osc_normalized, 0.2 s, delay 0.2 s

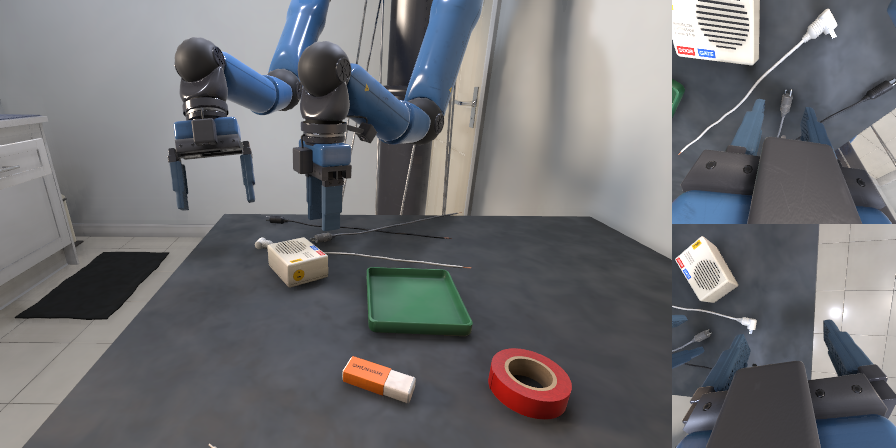R 661 62 79, 23 35 -91, 73 -68 -8, 94. L 554 194 45, 1 0 -100, -45 -89 0, 47. Camera 999 553 252, -75 -56 -36, -60 80 1

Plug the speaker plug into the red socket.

[0.000, 0.000, 0.000, 0.000, 0.000, 0.000, -1.00, -0.006, 0.015, -0.048, -0.004, 0.017, -0.001, 0.74]
